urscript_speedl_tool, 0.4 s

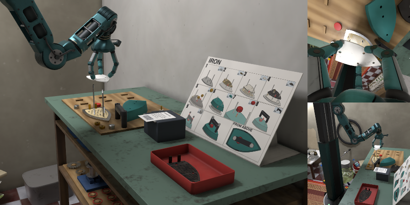R -206 260 1399, 0 100 1, 38 1 -93, 75, tips 0 -54 153, 22 13 152, -50 29 152. Base. Camera 440, 0 26 96, 100 -1 0

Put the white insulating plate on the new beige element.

speedl(in_tool([-0.025, 0.028, 0.050, -0.01, -0.03, 0.02]), a=5)
rq_move(151)
set_thumb([0.000, 0.000, 0.000])
set_index([0.000, 0.000, 0.000])
set_middle([0.000, 0.000, 0.000])
set_base([0.000, 0.000, 0.000])
